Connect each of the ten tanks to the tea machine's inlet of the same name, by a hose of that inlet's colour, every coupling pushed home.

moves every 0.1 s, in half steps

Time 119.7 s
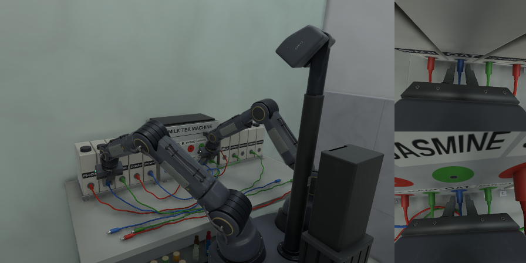C516 R511644583474586543585500552024e571551508 L399644516474587543586500552024e466561440

R506476494 L507486492
R509452489 L510470487
R512426484 L513458482
R515408479 L516448477
R519398476 L522446471
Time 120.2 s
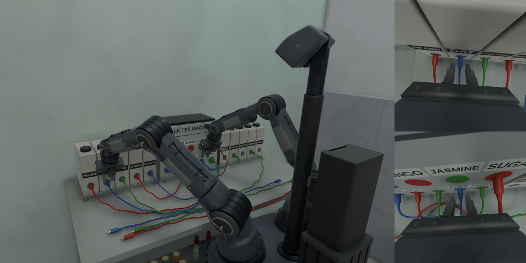C516 R513629580474586543585500552024e578544503 L401636512474587543586500552024e469556435

R531404472500504500500 L529450464500496500500
R549416469500510500500 L534458460500490500500
R569440467500516500500e549468450 L535468458500482500500
R584466464498524499500 L536480456500472500500
R589488465498530499500 L537488457500466500500
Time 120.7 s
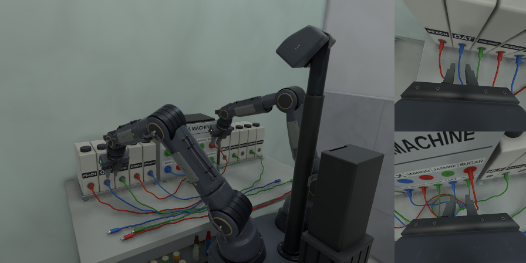C516 R527610572479586546591500542024e592535491 L410626502468587539578500563024e480546428

R591496469500534500500 L537492457500464500500
R588500471500532500500 L535496458500464500500
R586500470500532500500 L535500458500464500500
R589500469500534500500 L535498458500464500500
R586500470499532497500 L535498458500464500500
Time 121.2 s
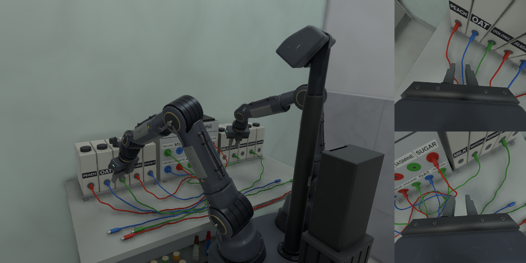C516 R551609563493586550599501512024e605531480 L419625490457586526552500585024e492538423

R586500470499532497500 L535498458500464500500
R587500468500532500500 L537500457500462500500
R588500467500532500500e548498471 L537498457500462500500
R587500468500534500500 L537498457501464498500
R585500467500532500500 L536498456501464498500
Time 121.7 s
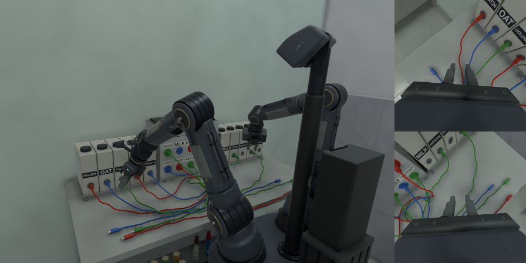C516 R574610555508586550598501482024e618530472 L428625479451586511521500598024e498536418

R588500467498532499500 L538498455500462500500
R588500467499532497500 L537500457500462500500
R586498466501534498500e468510418 L537500457500464500500
R587498464501534498500e438514405 L538500455500464500500
R587498464500532500500e424520412 L538500455500464500500
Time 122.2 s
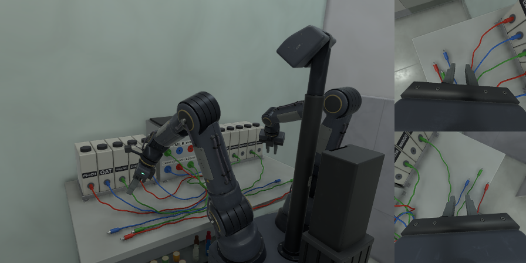C516 R597610546523586545588500453024e617532454 L438625467450586494487500599024e502535412

R584506469500532500500e424522436 L537506454498464499500
R583514471500532500500e442518460 L536510456500462500500
R579532473498532499500e461510488 L535516458500464500500
R573552479498532499500e466500514 L533524457501464498500
R561572488500528500500e464492541 L525534459501470498500
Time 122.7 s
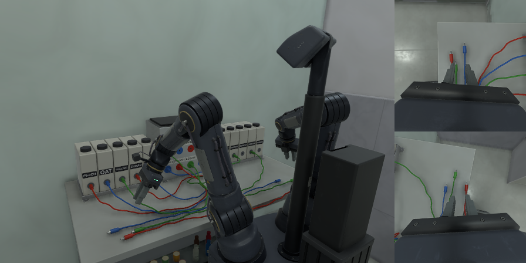C516 R619617539535587535571500429024e603536446 L448629455455587478454499589024e503535410

R543590498500520500500e463486569 L514546462500478500500
R530598504500512500500e461486591 L504556470498486499500
R519596507e461490600 L495556481
R512580507e463498592 L493546489
R509558505e470504573 L494534494
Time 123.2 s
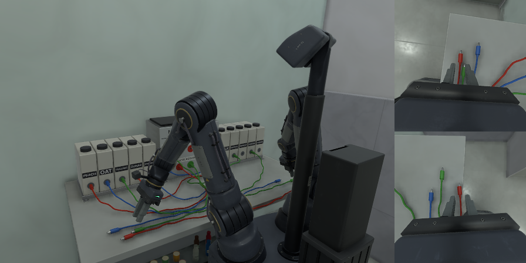C516 R626641540539587531563500422024e592533469 L448643448459587472444500583024e499535418

R505532503e480506544 L496518495
R503512499e492502516
Re500500504
hold
hold
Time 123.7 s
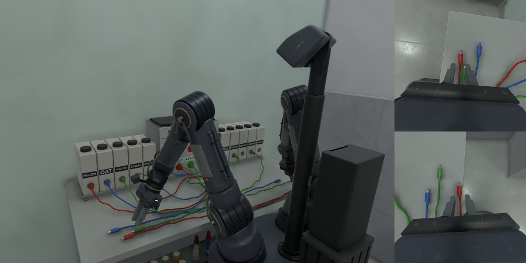C516 R627646540539587532563500423024e589534475 L447645448459587472444500583024e498535420

hold
R506512506 L496510495
R512528512 L489526491
R517542518 L482542487500498500500e474512531
R519548519 L478550482
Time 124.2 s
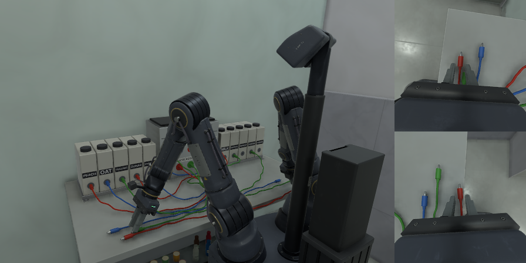C516 R629653543539587531563500423024e586536485 L444652446459587472444500583024e495537424

R517542515 L482544484
R514528508 L487530490
R508512502 L496514495
R503504499500500500500
L501500498
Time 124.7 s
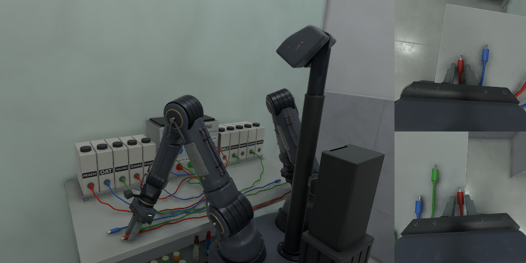C516 R631658545539587532563500422024e582540497 L442658444459587472444500583024e491539430

hold
R501500498500500500476 L501500498499500502476
hold
L501500498500500500500
hold
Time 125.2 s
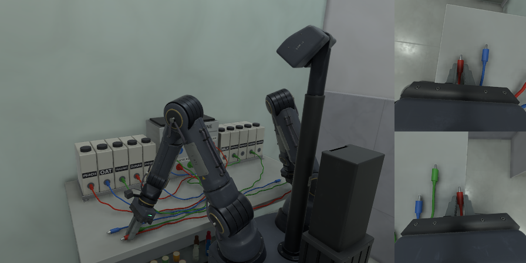C516 R631658545539587531563500422015e582540497 L442658444458586472444500583014e491539430

hold
hold
R500498500 L501498498
R499490502 L502484501
R499478506 L504462505
R497462510 L509434512
